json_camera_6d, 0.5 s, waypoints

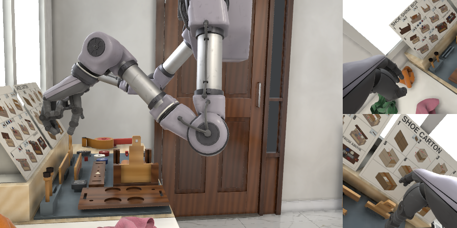R -468 11 1599, -2 99 12, -99 0 -17, 96, tips 15 -12 123, 26 105 124, 5 106 125, -11 40 66, -27 38 59. L -268 38 864, -2 99 12, 99 4 -10, 21, tips 15 -29 124, 22 -65 125, 5 -65 125, -11 -40 66, -27 -38 59. Base. Camera 438, 2 -99 -12
{"right": {"position": [-0.468, 0.011, 1.599], "rotation": [0.166, 0.121, -0.979, -0.986, -0.004, -0.168], "gripper": 0.096, "thumb": [0.015, -0.012, 0.123], "index": [0.026, 0.105, 0.124], "middle": [0.005, 0.106, 0.125], "ring": [-0.011, 0.040, 0.066], "little": [-0.027, 0.038, 0.059]}, "left": {"position": [-0.268, 0.038, 0.864], "rotation": [0.099, -0.114, 0.989, 0.995, 0.036, -0.095], "gripper": 0.021, "thumb": [0.015, -0.029, 0.124], "index": [0.022, -0.065, 0.125], "middle": [0.005, -0.065, 0.125], "ring": [-0.011, -0.040, 0.066], "little": [-0.027, -0.038, 0.059]}, "base": [0.000, 0.000, 0.000]}

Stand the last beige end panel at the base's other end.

{"right": {"position": [-0.467, 0.031, 1.603], "rotation": [0.156, 0.118, -0.981, -0.988, 0.001, -0.157], "gripper": 0.068, "thumb": [0.015, 0.007, 0.124], "index": [0.024, 0.087, 0.126], "middle": [0.005, 0.087, 0.125], "ring": [-0.011, 0.040, 0.067], "little": [-0.027, 0.038, 0.059]}, "left": {"position": [-0.268, 0.038, 0.864], "rotation": [0.106, -0.116, 0.988, 0.994, 0.030, -0.103], "gripper": 0.021, "thumb": [0.015, -0.029, 0.124], "index": [0.022, -0.066, 0.125], "middle": [0.005, -0.065, 0.125], "ring": [-0.011, -0.040, 0.066], "little": [-0.027, -0.038, 0.059]}, "base": [0.000, 0.001, 0.000]}
